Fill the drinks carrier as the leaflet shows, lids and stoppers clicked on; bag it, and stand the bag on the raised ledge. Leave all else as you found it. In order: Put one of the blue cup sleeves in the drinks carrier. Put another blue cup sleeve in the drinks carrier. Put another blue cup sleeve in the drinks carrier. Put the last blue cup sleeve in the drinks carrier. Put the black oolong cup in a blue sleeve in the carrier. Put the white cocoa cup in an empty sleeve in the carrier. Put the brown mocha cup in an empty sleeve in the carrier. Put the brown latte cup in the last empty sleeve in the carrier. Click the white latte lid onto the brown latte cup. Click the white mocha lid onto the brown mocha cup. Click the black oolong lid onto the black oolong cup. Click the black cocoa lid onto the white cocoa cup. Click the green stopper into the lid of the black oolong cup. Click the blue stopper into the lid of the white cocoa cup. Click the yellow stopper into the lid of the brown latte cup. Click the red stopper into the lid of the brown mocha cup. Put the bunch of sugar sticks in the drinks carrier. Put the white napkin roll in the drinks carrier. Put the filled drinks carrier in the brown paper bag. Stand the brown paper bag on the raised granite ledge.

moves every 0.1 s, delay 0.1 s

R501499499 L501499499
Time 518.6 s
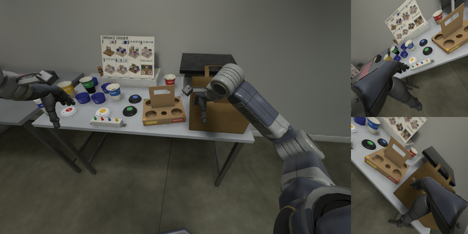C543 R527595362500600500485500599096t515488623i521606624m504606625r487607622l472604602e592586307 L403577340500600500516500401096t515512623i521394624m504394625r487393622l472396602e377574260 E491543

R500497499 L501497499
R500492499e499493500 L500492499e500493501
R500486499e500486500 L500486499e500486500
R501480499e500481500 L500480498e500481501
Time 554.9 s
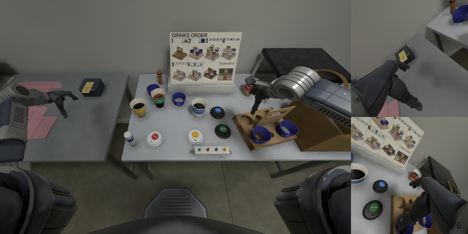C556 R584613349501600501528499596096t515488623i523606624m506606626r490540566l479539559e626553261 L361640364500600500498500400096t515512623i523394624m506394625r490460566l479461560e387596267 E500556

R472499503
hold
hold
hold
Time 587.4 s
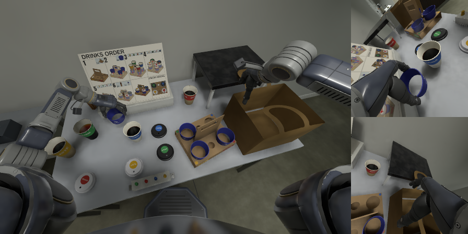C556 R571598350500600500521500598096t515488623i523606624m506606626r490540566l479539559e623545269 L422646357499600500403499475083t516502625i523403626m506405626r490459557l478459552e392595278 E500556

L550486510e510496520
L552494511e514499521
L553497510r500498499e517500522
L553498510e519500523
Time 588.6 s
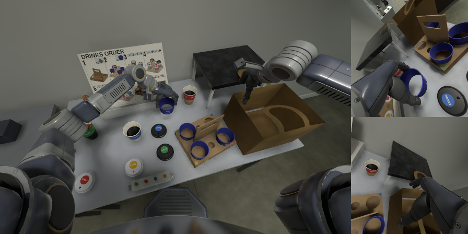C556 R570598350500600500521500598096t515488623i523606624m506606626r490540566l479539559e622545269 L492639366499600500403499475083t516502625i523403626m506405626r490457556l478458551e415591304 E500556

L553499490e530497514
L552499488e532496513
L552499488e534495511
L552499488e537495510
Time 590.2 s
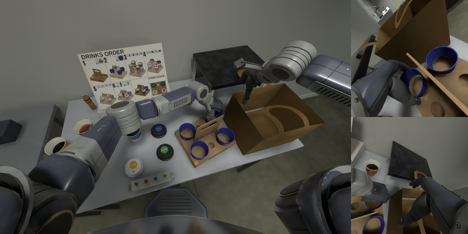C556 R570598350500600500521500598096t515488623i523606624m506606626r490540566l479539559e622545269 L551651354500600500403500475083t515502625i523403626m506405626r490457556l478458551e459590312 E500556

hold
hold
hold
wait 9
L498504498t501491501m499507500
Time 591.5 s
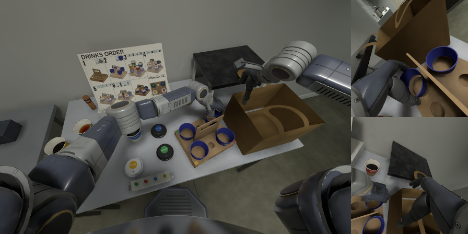C556 R570598350500600500521500598096t515488623i523606624m506606626r490540566l479539559e622545269 L551651354500600500403500475083t515502625i523403626m506405626r490457556l478458551e459590312 E500556

L497510497501500499500
L498512497502500499500
L498511498
L498507498501500500500
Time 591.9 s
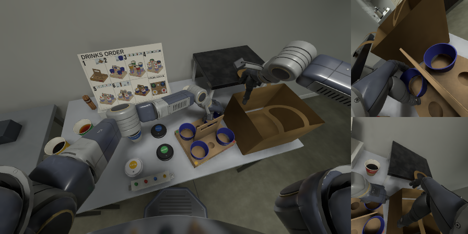C556 R570598350500600500521500598096t515488623i523606624m506606626r490540566l479539559e622545269 L551655354500600502403501476082t516501625i523403626m506405626r490457556l478458551e458592311 E500556

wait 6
Lt499492501
hold
hold
hold
Lt499494501i500503501m500506500
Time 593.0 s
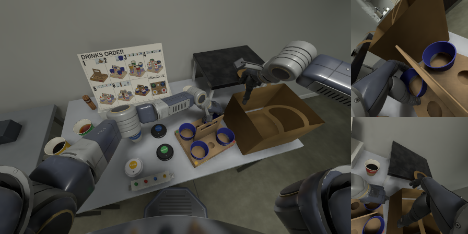C556 R570598350500600500521500598096t515488623i523606624m506606626r490540566l479539559e622545269 L551656354500600502403501475083t515502625i523403626m506405626r490457556l478458551e458593310 E500556

Lt500498500i500501500m500502500
Lt500501500i500499500m500499500
Lt500501500i500498500m500497500
Lt500502500i500497500m500496500
Lt500503500i500497499m500496500
L499499499t500507499i500496499m500492500r500502504l501502503
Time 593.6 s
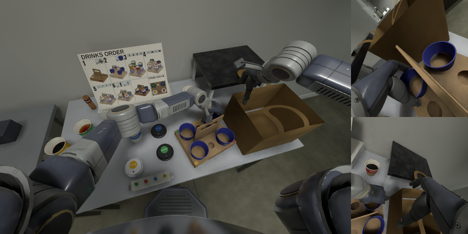C556 R570598350500600500521500598096t515488623i523606624m506606626r490540566l479539559e622545269 L551656354500600502403501475090t515505625i524399626m506401626r490457556l478458551e458593310 E500556

Li500495499l501503504
Lt500504499i500493498r500502507l500501504
Li500497499r500501504l500501502
L499497499r500500504l500500502
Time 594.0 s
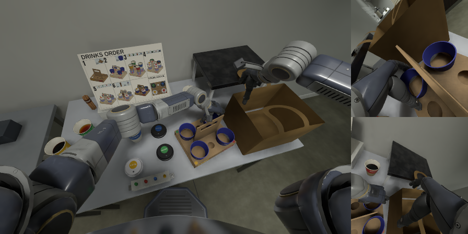C556 R570598350500600500521500598096t515488623i523606624m506606626r490540566l479539559e622545269 L551656354500600502403501475096t515512623i524394624m506394626r490459562l478460555e458593310 E500556

L499486499r500500502
L496475498r500500502l500500502
L484474497500499500500r500500502
L470480496500498500500l500500502e467496505
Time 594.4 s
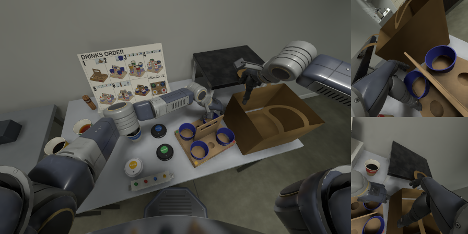C556 R570598350500600500521500598096t515488623i523606624m506606626r490540566l479539559e622545269 L549649353500600502403501475096t515512623i524394624m506394626r490459565l478460557e456591312 E500556

L457488496500498500500e458501500
L449494495499498500500r500501500l501500502e454507493
L447497494499498500500e454509488
L447498494500498500500e455508485
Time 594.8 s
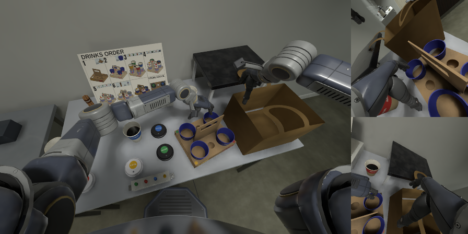C556 R570598350500600500521500598096t515488623i523606624m506606626r490540566l479539559e622545269 L530644352501600502404501472096t515513623i524394624m506394626r490460566l479461559e438592311 E500556

L447499494499498500500e457507482
L447499494499498500500e460506479
L447498494499497501500
L446498494499497501500
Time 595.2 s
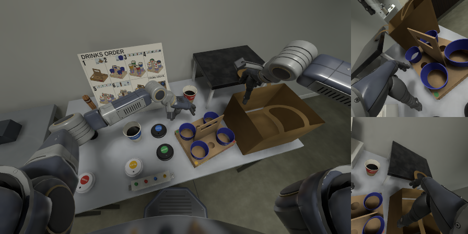C556 R570598350500600500521500598096t515488623i523606624m506606626r490540566l479539559e622545269 L507644350501600502405501468096t515512623i524394624m506394626r490460566l479461560e418595303 E500556

L446498495499498500500
L447498495499498500500e470501473
L447498495499498501500e472498473
L447498495500498501500e475499471
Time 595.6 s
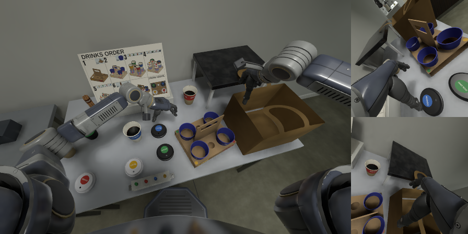C556 R570598350500600500521500598096t515488623i523606624m506606626r490540566l479539559e623545269 L484643348500600502407501464096t515512623i524394624m506394626r490460566l479461560e403597290 E500556

L447498495500498500500e478500471
L447497494499498500500e481499472
L448497495499497500500e484498473
L448497495e486497475
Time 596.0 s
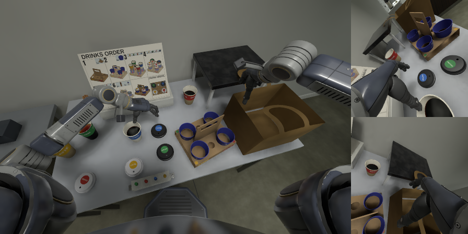C556 R570598350500600500521500598096t515488623i523606624m506606626r490540566l479539559e623545269 L460642347501600501408501461096t515512623i524394624m506394626r490460566l479461560e392597277 E500556

L447498495499498501500e488496477
L447498495499497501500e489495479
L448498495500497500500e491495481
L448497495500498500500e492495483
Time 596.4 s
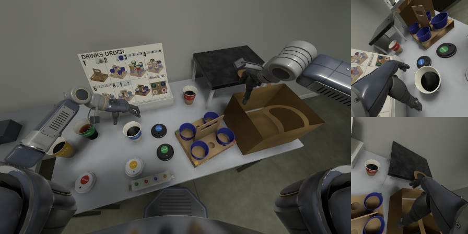C556 R570598350500600500521500598096t515488623i523606624m506606626r490540566l479539559e623545270 L437641345500600501410501457096t515512623i524394624m506394626r490460566l479461560e387596265 E500556

L448497495499498500500e493494487
L448498495499497500500e494493490
L448498495500497501500e494492492
L448497494500498501500e494491495
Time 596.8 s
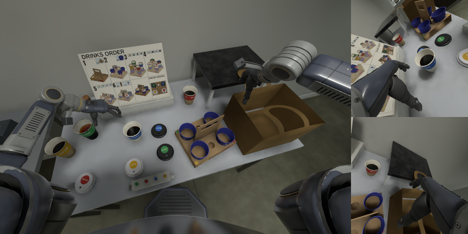C556 R571598351500600500521500598096t515488623i523606624m506606626r490540566l479539559e623545270 L413640343501600501411501454096t515512623i524394624m506394626r490460566l479461560e384594258 E500556

L448497494500498500500e494490499
L448497495500497500500e495490501
L448498495499497501500e495489506
L452498495499498501500e496488509
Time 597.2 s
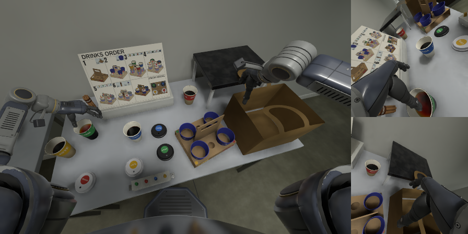C556 R571598351500600500521500598096t515488623i523606624m506606626r490540566l479539559e623545270 L390639341501600501413501451096t515512623i524394624m506394626r490460566l479461560e381590256 E500556

L471498497e498492507
Le499496503
L501499499
hold
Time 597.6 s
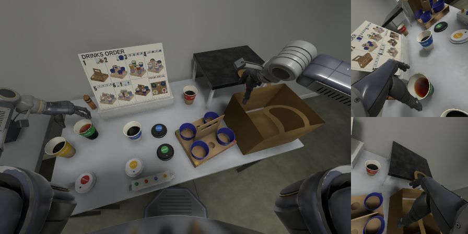C556 R571598351500600500521500598096t515488623i523606624m506606626r490540566l479539559e623545270 L379639340500600500414500450096t515513623i524394624m506394626r490460566l479461560e380586259 E500556

hold
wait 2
L501500500
hold
hold
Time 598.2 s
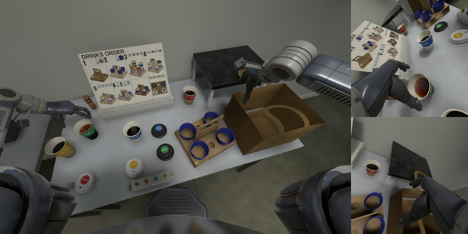C556 R571598351500600500521500598096t515488623i523606624m506606626r490540566l479539559e623545270 L379639341500600500414500450096t515513623i524394624m506394626r490460566l479461560e380586259 E500556

hold
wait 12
L501510499
L501520499
L501522498
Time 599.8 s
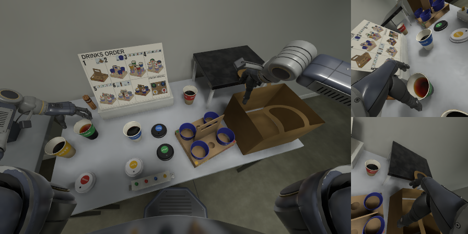C556 R571598351500600500521500598096t515488623i523606624m506606626r490540566l479539559e623545270 L380642341500600500414500449096t515513623i524394624m506394626r490460566l479461560e380587259 E500556

L501520498
L501518499
L501515499
L501509499
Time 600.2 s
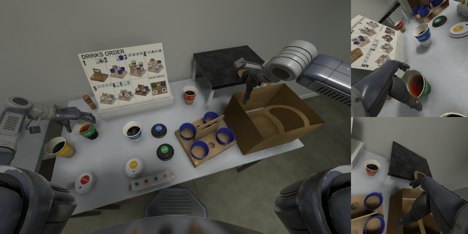C556 R571598351500600500521500598096t515488623i523606624m506606626r490540566l479539559e623545270 L380651340500600500414500449096t515513623i524394624m506394626r490460566l479461560e382591260 E500556

hold
hold
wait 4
L500498499
hold
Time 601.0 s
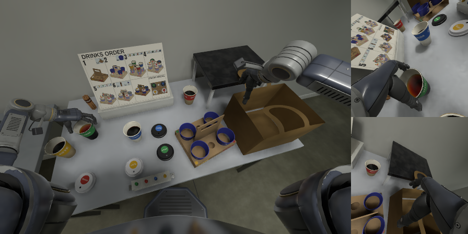C556 R571598351500600500521500598096t515488623i523606624m506606626r490540566l479539559e623545270 L380653340500600500414500450096t515513623i524394624m506394626r490460566l479461560e383592260 E500556

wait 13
Lt500495501i500505501m501504499
hold
Lt500496501i500506501m500505500
Lt500494500i500506500m500506500
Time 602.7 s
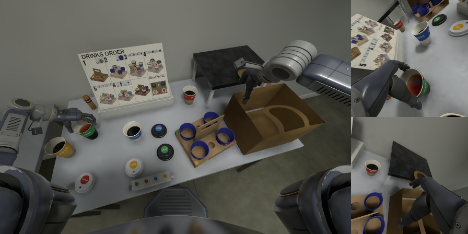C556 R571598351500600500521500598096t515488623i523606624m506606626r490540566l479539559e623545270 L380652340500600500414500449096t515509624i523398625m507398625r490460566l479461560e383592260 E500556

Lt500495500m500506500
Lt500495500i500504500m500505500
Lt500494500i500499500m500506500
Lt500498500i500501500m500501500
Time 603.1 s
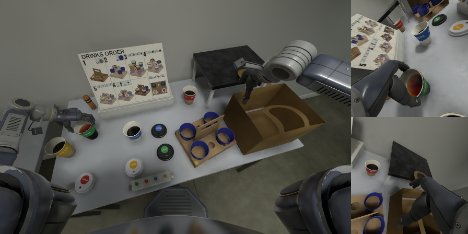C556 R571598351500600500521500598096t515488623i523606624m506606626r490540566l479539559e623545270 L380652340500600500414500450084t515503624i523404625m506404625r490460566l479461560e383592260 E500556

Lt500491501i500506500m500504500l500500499
Lt500483501i500509501m500508500r500500497l500500497
Lt501477501i500511501m500512500
Lr500500497l501500497
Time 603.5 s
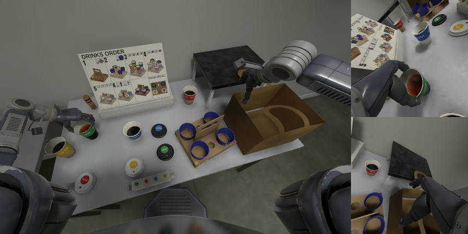C556 R571598351500600500521500598096t515488623i523606624m506606626r490540566l479539559e623545270 L380652340500600500414500449080t515501624i524405625m506405625r490460565l479460559e383592260 E500556

Lt501477500i499512501m500513500r500500497
Lt501478500l501499498
L501493499r500500497l500500498
L501481499e495491498
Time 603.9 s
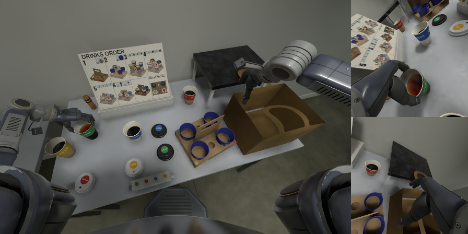C556 R571598351500600500521500598096t515488623i523606624m506606626r490540566l479539559e623545270 L380652340500600500414500449079t515499624i524406625m507406625r491460561l479460555e383592260 E500556

L504470499m499512499r499500497l500500498e493488495
L512464498500501500500e494489493
L522462498e495491493
L531462498500502500500t500478500r500499499l500499498e495491494
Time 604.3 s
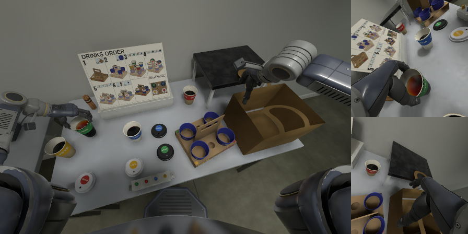C556 R571598350500600500521500598096t515488623i523606624m506606626r490540566l479539559e623545269 L382641340500600500413500450079t515500624i523406625m506406625r490460558l479460553e381588258 E500556

L536463498500503500500e496492496
L540466498500503500500e497493499
L542469498500503499500m500512499r500498499l500499499e498495502
L545475497500503499500e499496504
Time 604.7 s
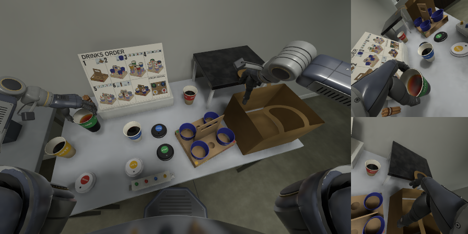C556 R571598351500600500521500598096t515488623i523606624m506606626r490540566l479539559e623545270 L397626340499600500412499453079t515500624i523406625m506406625r490460557l478459551e379585255 E500556

L548482497500503500500e500497507
L550488498500504500500e501499510
L552493498500504499500e503503513
L552497497500503499500e504503515
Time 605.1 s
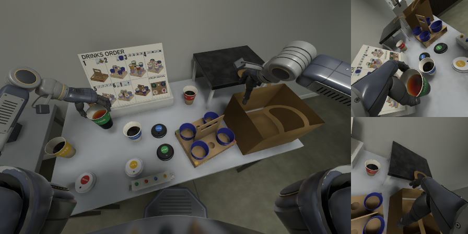C556 R571598351500600500521500598096t515488623i523606624m506606626r490540566l479539559e623545270 L418618339499600500409499458079t515500624i523406625m506406625r490458556l478458551e379583258 E500556

L552500497500503500500e504501517
L552500497500503500500e506502521
L551499497500503499500e508502524
L551499498501503499500e509501526
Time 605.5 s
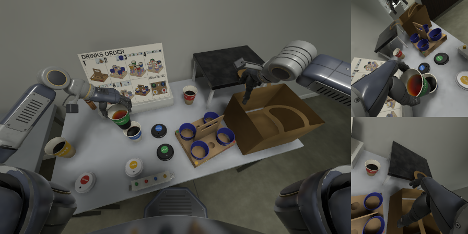C556 R571598351500600500521500598096t515488623i523606624m506606626r490540566l479539559e623545270 L441617338499600500407499462079t515500624i523406625m506406625r490458556l478458551e381584266 E500556

L552499498501502500500e511500529
L552499497500502500500e514499532
L551499497500503499500e517498533
L551499497501503499500e520497534
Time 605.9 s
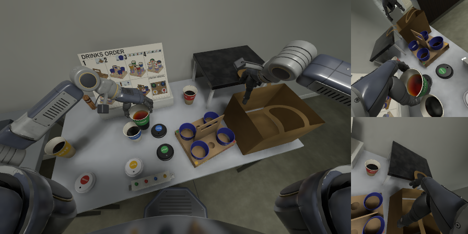C556 R570598350500600500521500598096t515488623i523606624m506606626r490540566l479539559e623545269 L464617337499600500406499466079t515500624i523406625m506406625r490458556l478458551e386584278 E500556

L551499497501503500500e523497535
L551499497500503500500e527496536
L551499498500503500500e530495535
L551499498501503499500e533496532
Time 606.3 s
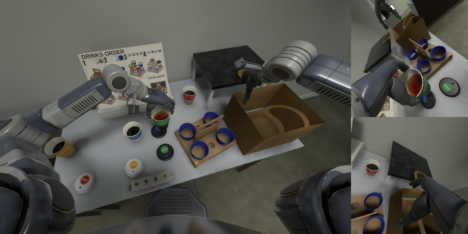C556 R570598350500600500521500598096t515488623i523606624m506606626r490540566l479539559e623545269 L487618336499600500404499470079t515500624i523406625m506406625r490458556l478458551e396582294 E500556

L550500497501503499500e535497529
L549501497501503499500e538497527
L541506498e533501519
L523518498500501500500e519508507
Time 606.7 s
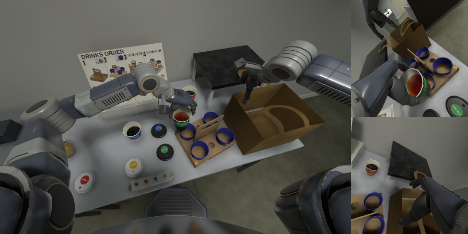C556 R570598350500600500521500598096t515488623i523606624m506606626r490540566l479539559e622545269 L510618335500600500403500475079t515500624i523406625m506406625r490458556l478458551e412580307 E500556

L507528498e507514498
L500532499e501517493
L498525499501500499500e501513494
L498512499
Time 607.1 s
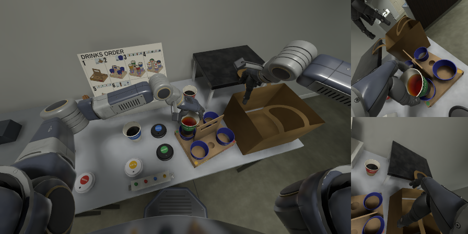C556 R570598350500600500521500598096t515488623i523606624m506606626r490540566l479539559e622545269 L517630335499600500403499476079t515499624i523406625m506406625r490458556l478458550e417585308 E500556

hold
hold
hold
hold
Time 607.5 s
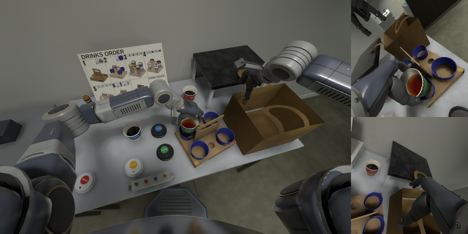C556 R570598350500600500521500598096t515488623i523606624m506606626r490540566l479539559e622545269 L516633335500600500403500476079t515500624i523406625m506406625r490458556l478458551e417587307 E500556

hold
L498499499
hold
hold
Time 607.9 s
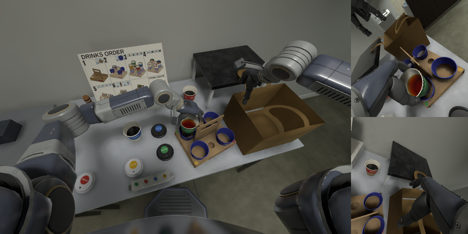C556 R570598350500600500521500598096t515488623i523606624m506606626r490540566l479539559e622545269 L516633335500600500403500476079t515500624i523406625m506406625r490458556l478458551e417587307 E500556

L499498498
hold
hold
hold
